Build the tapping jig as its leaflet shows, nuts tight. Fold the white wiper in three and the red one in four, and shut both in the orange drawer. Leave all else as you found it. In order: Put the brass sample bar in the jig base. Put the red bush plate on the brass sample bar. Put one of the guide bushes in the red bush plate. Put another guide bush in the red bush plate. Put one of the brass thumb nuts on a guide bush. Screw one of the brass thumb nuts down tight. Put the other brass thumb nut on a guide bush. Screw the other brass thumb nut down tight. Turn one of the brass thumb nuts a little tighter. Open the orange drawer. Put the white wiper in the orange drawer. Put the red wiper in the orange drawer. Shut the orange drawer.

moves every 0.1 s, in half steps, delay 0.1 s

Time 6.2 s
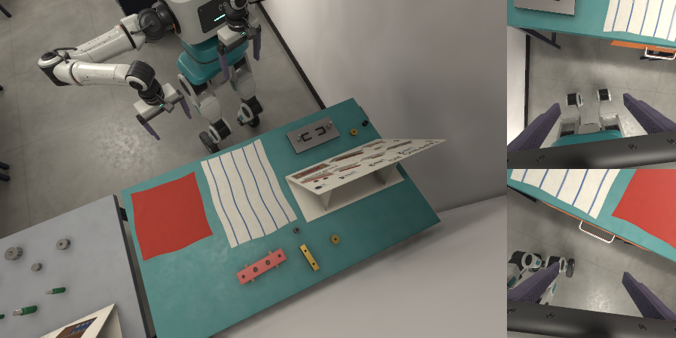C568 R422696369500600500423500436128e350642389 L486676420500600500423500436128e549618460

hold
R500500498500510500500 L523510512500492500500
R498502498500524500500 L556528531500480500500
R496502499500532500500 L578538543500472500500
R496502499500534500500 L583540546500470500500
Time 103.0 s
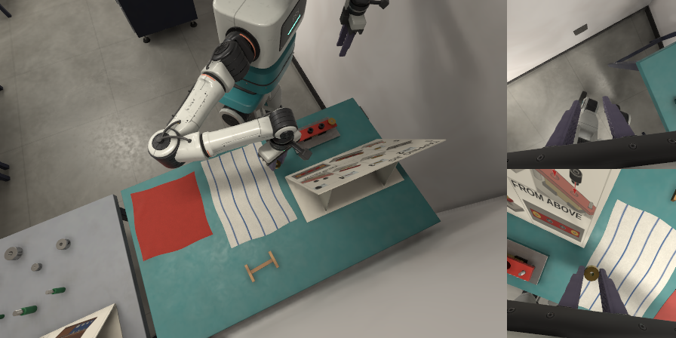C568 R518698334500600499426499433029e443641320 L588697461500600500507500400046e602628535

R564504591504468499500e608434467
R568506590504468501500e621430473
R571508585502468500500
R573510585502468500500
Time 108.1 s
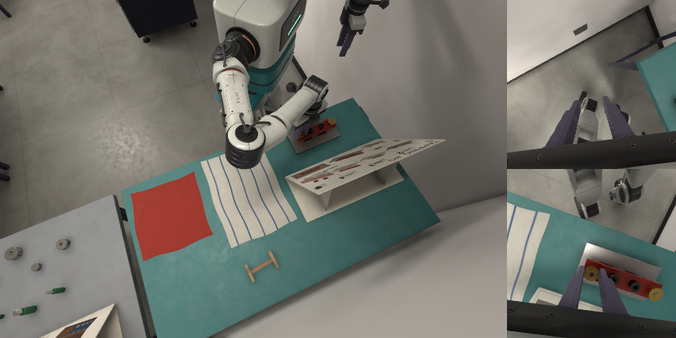C568 R542709367501600499587500549029e493622313 L588697461500600500507500400046e602628535

R498502502502602502500e503494504
R498502502502602500500
R498502502500596500510
R498502502500558502507
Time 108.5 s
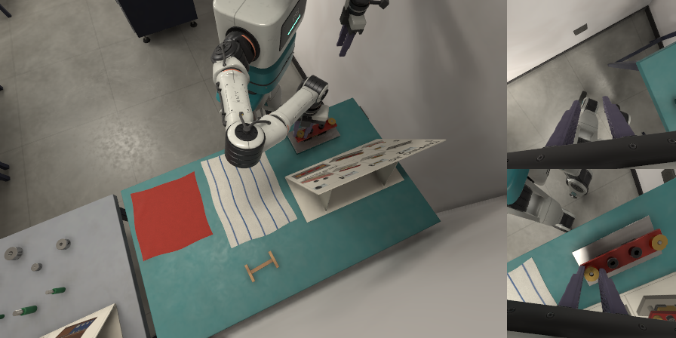C568 R541709367500600500596500473029e493621313 L588697461500600500507500400046e602628535

R498502502500520502500
hold
hold
hold
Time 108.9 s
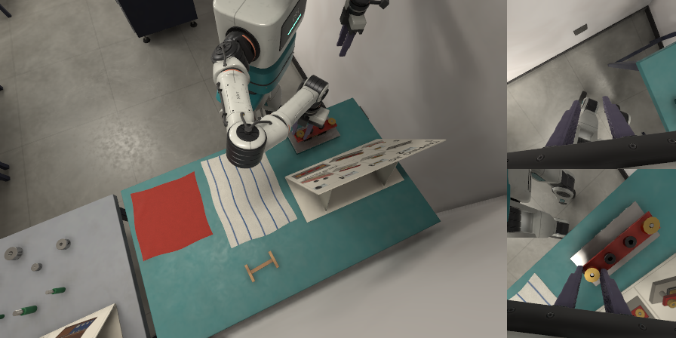C568 R541710367499600500590500457036e494622313 L588697461500600500507500400046e602628535

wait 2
R500500500502456500500
R500500500502412500500e498498500
R500500500500400500500
R502500500500400498500
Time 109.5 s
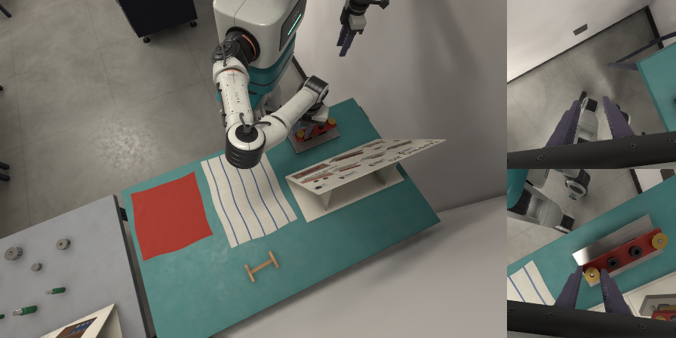C568 R541710367499600501599501489036e493622313 L588697461500600500507500400046e602628535

R500500500500398500500
R500500500500398500500e500496500
R500500500500398500500
R500500500500398500500
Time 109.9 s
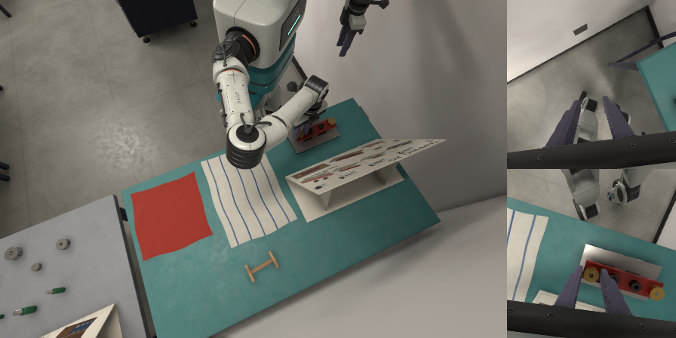C568 R541710367500600500578500562036e494622313 L588697461500600500507500400046e602628535

R500500500502400500500e498500500
R500500500502400500500
R500500500500398500500
R500500500500398500500e500500500
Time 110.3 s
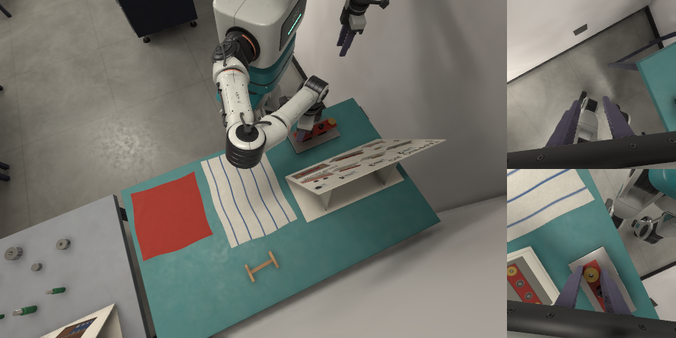C568 R541709368500600500512500599036e494622313 L588697461500600500507500400046e602628535

R500500500500400500500
R500500500500400500500
R500500500500398500500e500496500
R500500498502398500500
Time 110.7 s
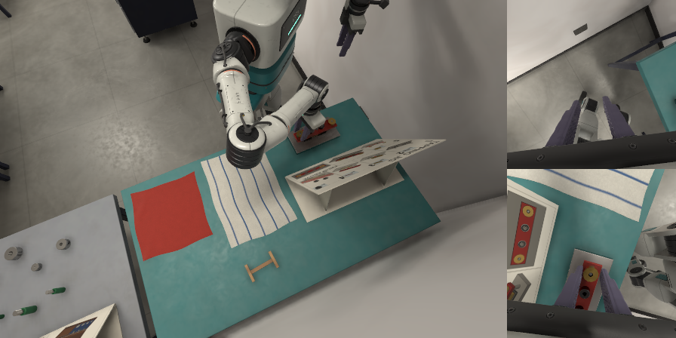C568 R541709368500600500439500579036e494623313 L588697461500600500507500400046e602628535

R500500500502398500500
R500500500500400500500e502498502
R500500500500400500500
R500500500500398500500
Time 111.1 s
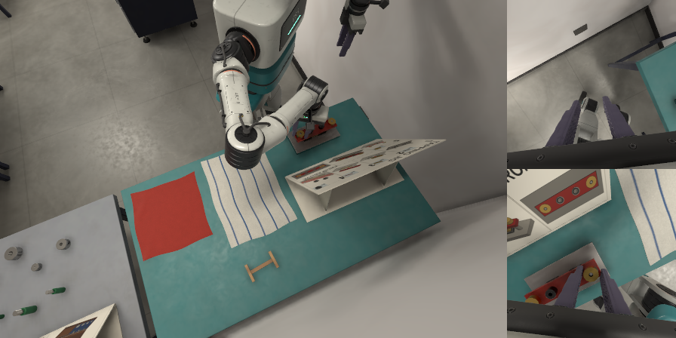C568 R541710367500600500401500513036e493622313 L588697461500600500507500400046e602628535

R500500500500398500500
R500500500500400500500e505494503
R500500500500400500500
R500500500500398500500
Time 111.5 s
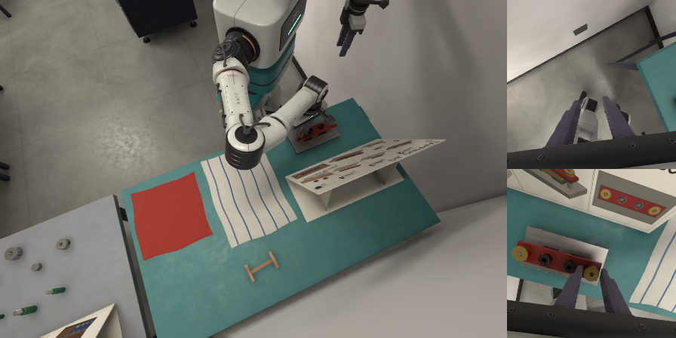C568 R541710367500600500420500440036e493622313 L588697461500600500507500400046e602628535

R500500500500398500500
R500500500500398500500e502498502
R500500500500400500500
R500500500500400500500
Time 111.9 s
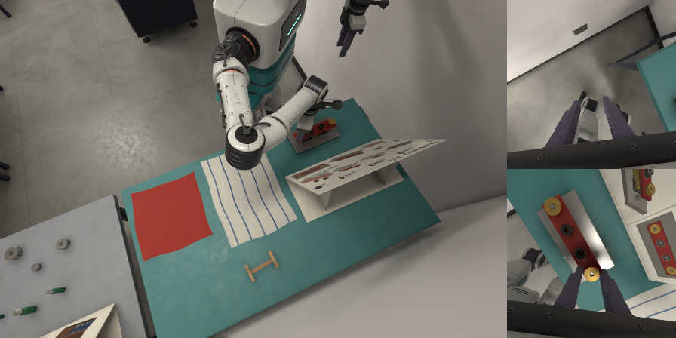C568 R541710368500600500487500401036e493623313 L588697461500600500507500400046e602628535

R500500500500398500500e502496502
R500500500500406500500
R500500500500442500500
hold
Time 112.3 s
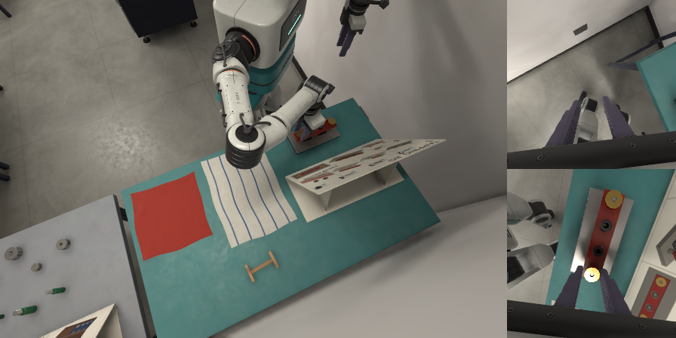C568 R541709368500600500558500419036e493622313 L588697461500600500507500400046e602628535

hold
R500500500500500500464
hold
hold
hold
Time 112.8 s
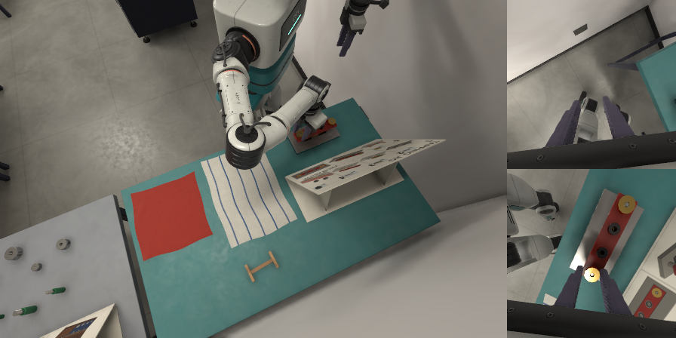C568 R541709368500600500565500424036e493623313 L588697461500600500507500400046e602628535

hold
hold
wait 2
R498500500500544500500
R498500500500588500500
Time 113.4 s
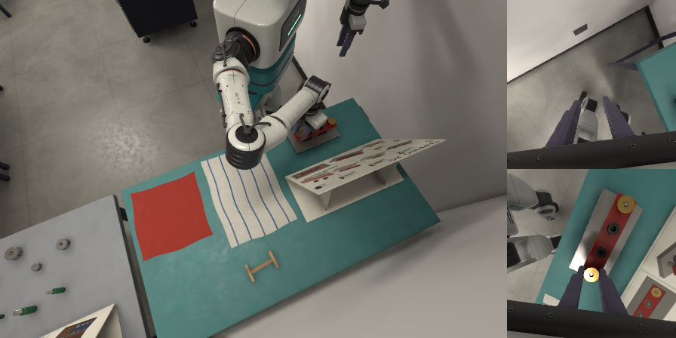C568 R541710367500600500565500424029e493623313 L588697461500600500507500400046e602628535

R498500500500600500500e503494504
R498500500500600500500
R498500500500602500500
R498500500500602502500
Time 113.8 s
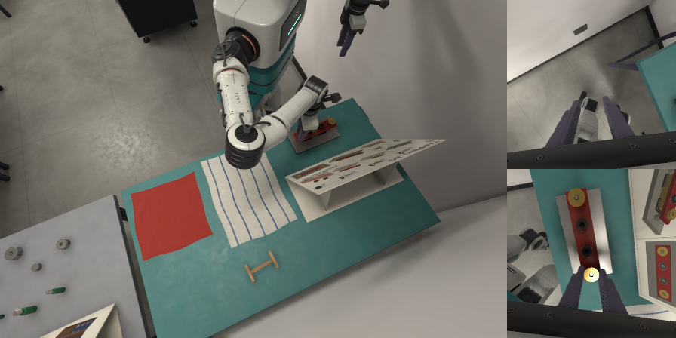C568 R541710367500600500499500400029e493622313 L588697461500600500507500400046e602628535

R498500502500602502500e504496501
R498500502500602500500
R498500500500600500500
R498500500500600502500e502498502
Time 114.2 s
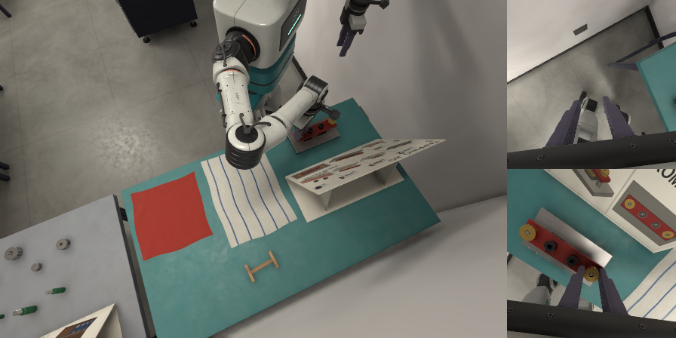C568 R541710367500600500429500430029e493622313 L588697461500600500507500400046e602628535

R498500502500602502500
R498500502500602500500
R498500502500602500500e500498500
R498500502500602500500
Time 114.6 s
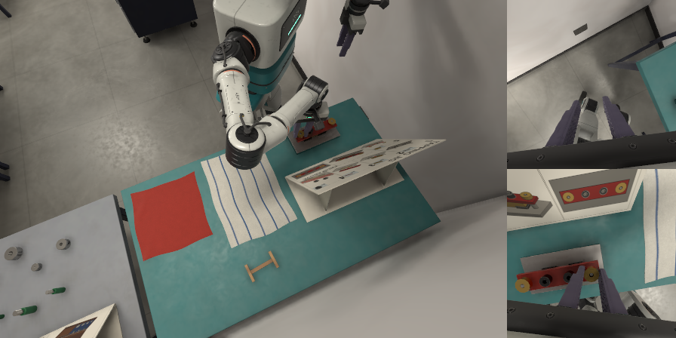C568 R541710367500600500400500500029e493623313 L588697461500600500507500400046e602628535

R498500502500602500500
R498500502500602500500e500500498
R498500502500602500500
R498500502500600500500e500496500
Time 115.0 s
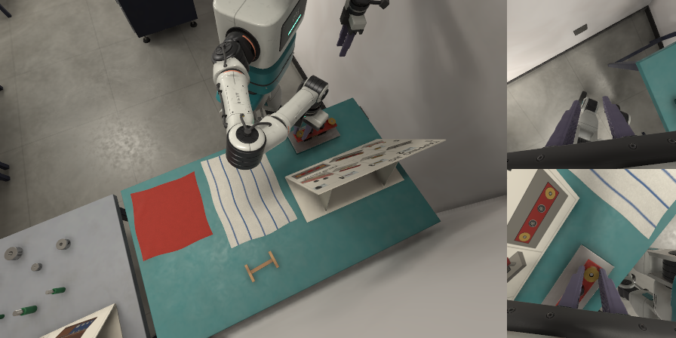C568 R541710367500600500430500571029e494623313 L588697461500600500507500400046e602628535

R498500502500600500500
R498500502500602500500
R498500500500602500500e500494502
R498500500500602500500
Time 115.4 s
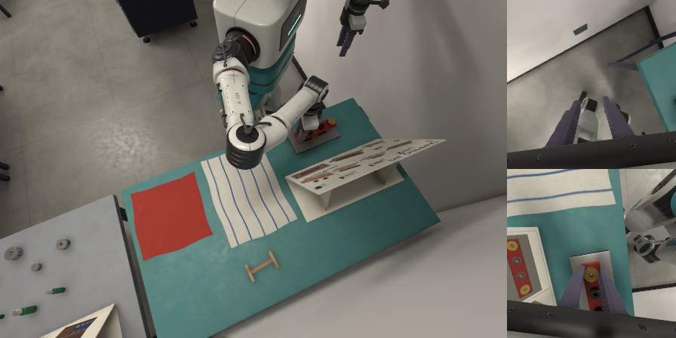C568 R541710367500600500500500600029e494623313 L588697461499600500507500400046e602628535

R498500502500602500500
R498500502500602500500
R498500502500600500500e502498502
R498500500500600500500
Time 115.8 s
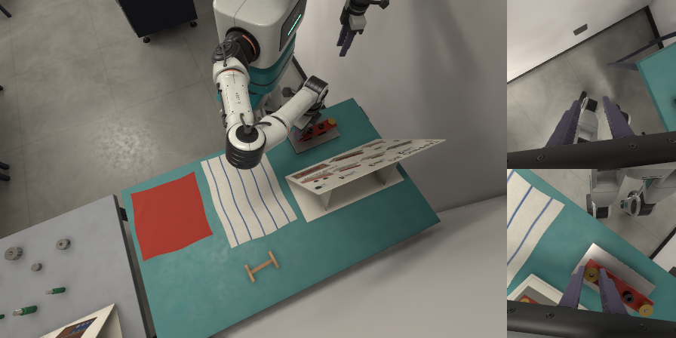C568 R541710367500600500571500571029e494622313 L588697461500600500507500400046e602628535

R498500500500602500500
R498500500500602500500e502496502
R498500500500602500500
R498500500500594500510
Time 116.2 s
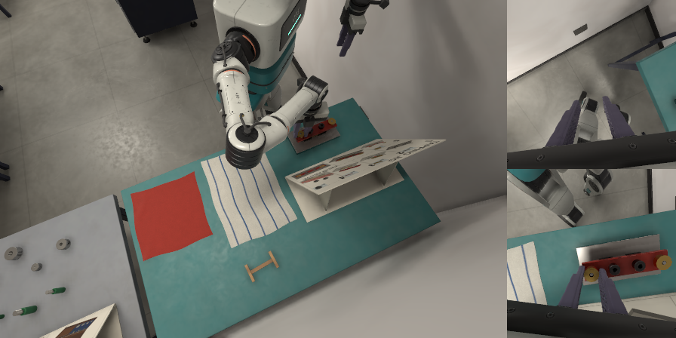C568 R541710367500600500600500501029e494622313 L588697461500600500507500400046e602628535

R498500500500558500507
R498500500500520500500
hold
hold
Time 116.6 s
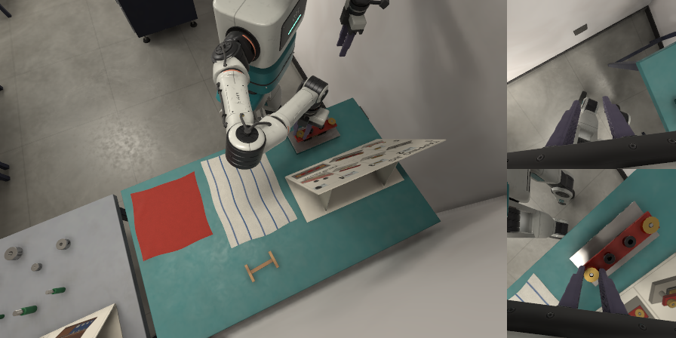C568 R541710367500600500590500456030e493622313 L588697461500600500507500400046e602628535

hold
hold
hold
R502500500500454500500e502496502
R502500500500408500500
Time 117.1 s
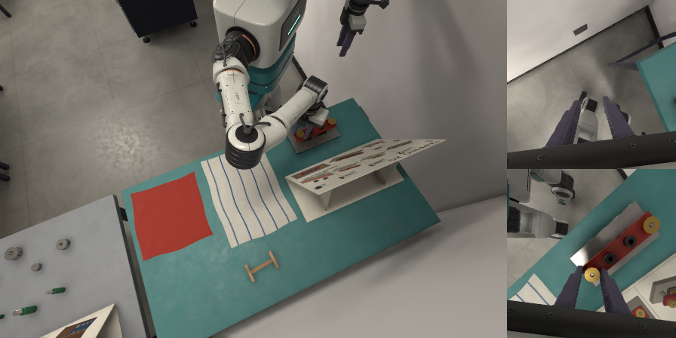C568 R541710367500600500592500461036e493622313 L588697461500600500507500400046e602628535

R500500502500394500500
R500500500500394500500e500498500
R500500500500394500500
R500500500500394500500
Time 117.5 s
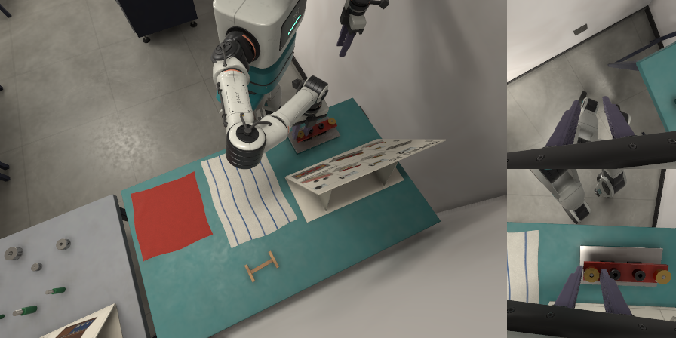C568 R541710367500600500592500540036e494622313 L588697461500600500507500400046e602628535

R500500500500394500500e500498500
R500500500500394500500
R500500500500394500500
R500500500502394500500e498498502
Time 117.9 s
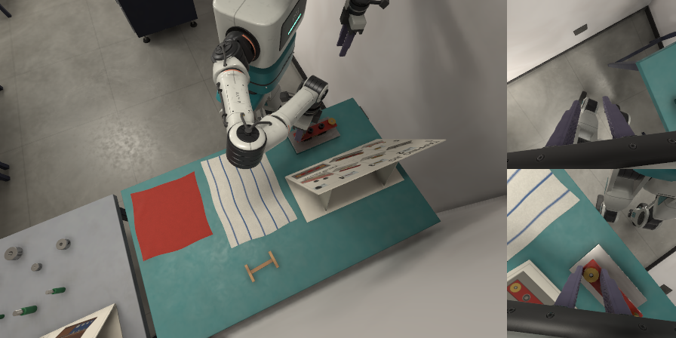C568 R541710368500600500534500594036e494622313 L588697461500600500507500400046e602628535

R500500500502394500500
R500500500500394500500
R500500500500392500500
R500500500500392500500e500498500
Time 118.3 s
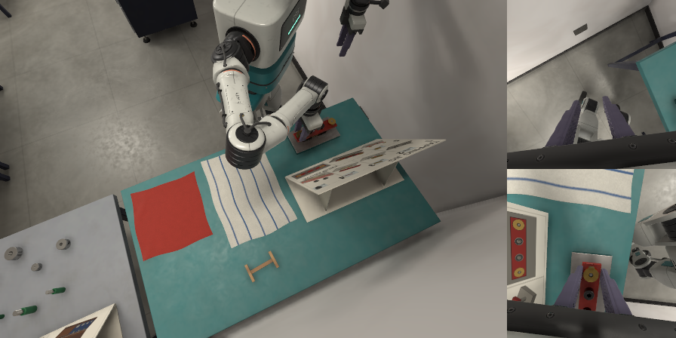C568 R541710368500600500454500589036e493622313 L588697461500600500507500400046e602628535

R500500500500394500500
R500500500500394500500
R500500500500394500500e500498500
R500500500500394500500
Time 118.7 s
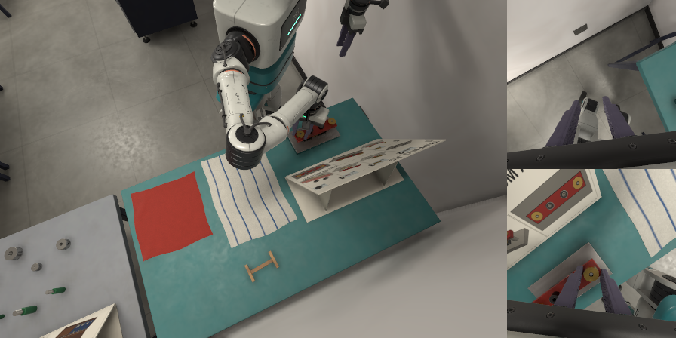C568 R541710367500600500404500527036e493623313 L588697461500600500507500400046e602628535

R500500500500394500500
R500500500500394500500e500500500
R500500500500394502500
R500500500500394502500
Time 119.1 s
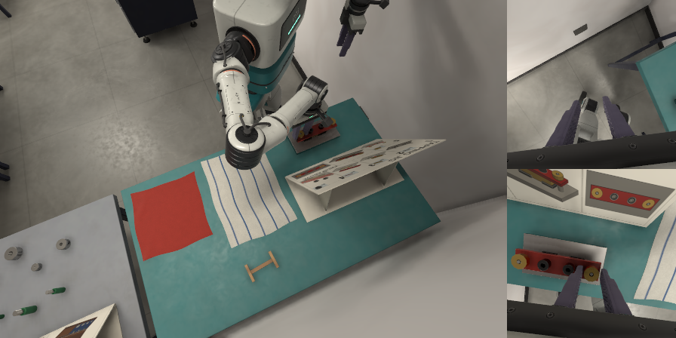C568 R541710367500600500415500448036e493623313 L588697461500600500507500400046e602628535

R500500500500394500500e500498500
R500500500500394498500
R500500500500392500500
R500500500500392500500e500496502
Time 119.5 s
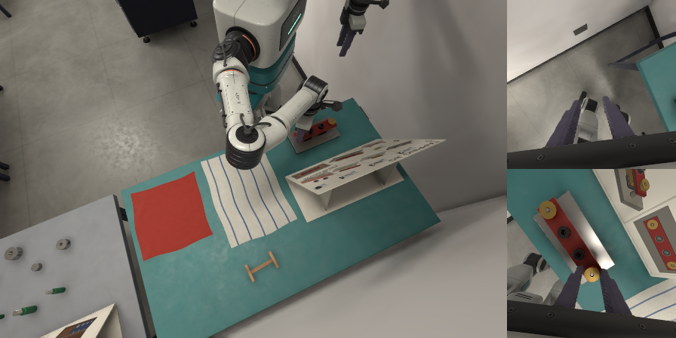C568 R541710368500600500480500402036e494623313 L588697461500600500507500400046e602628535

R500500500500394500500
R498500500500402500500
R500500500500440500500
R500500498500480500500
